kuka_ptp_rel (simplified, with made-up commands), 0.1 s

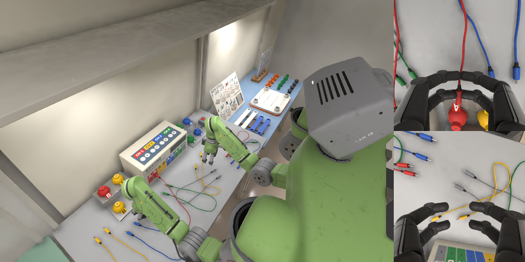R joints 8 -28 76 65 119 149 6, 443 -250 101, -1 0 -100, -26 97 0, 33, tips 18 -25 131, 18 24 131, -18 24 130, -18 -25 131. L joints -2 4 35 69 57 -134 -42, 537 149 39, 3 -13 -99, 11 99 -12, 0, tips 19 7 130, 18 -6 130, -18 -10 129, -18 10 128. Torso joints 716. Base. Camera 112 393 977, 41 -61 -68, -82 -58 3

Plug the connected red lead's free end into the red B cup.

R: GRIP(33.6)
L: PTP_REL {A1 2.28, A2 -0.20, A3 1.01, A4 -0.38, A5 2.93, A6 2.46, A7 3.62}
